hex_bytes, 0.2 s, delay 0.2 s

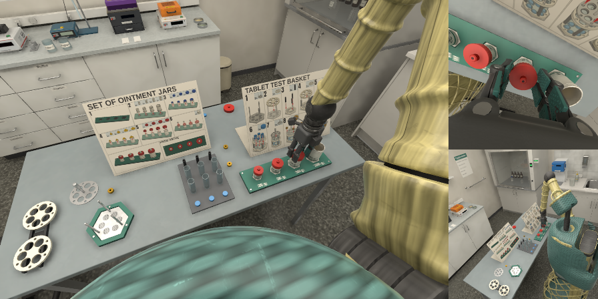R 298 637 492, 0 100 0, 89 1 46, 49. Base. Head -20 51. Camera 1602, 0 78 63, 100 0 0

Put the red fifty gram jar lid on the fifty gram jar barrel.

7FF803804801803D3FA66800800800800800
